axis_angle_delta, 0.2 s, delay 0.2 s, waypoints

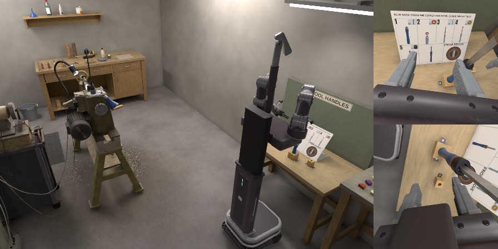R 433 58 345, 12 9 -99, 85 50 15, 57. L 449 240 407, 81 -22 -55, -26 -96 0, 66. Base. Camera -1380 -1201 1524, 42 76 -49, 88 -48 0

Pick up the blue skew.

right position: 0.0 -0.1 -0.1; rotation: 0.18 -0.12 -0.98 5.0
left position: 0.0 0.0 0.0; rotation: 0.44 0.55 -0.71 0.2
base: 0.1 0.0 0.0
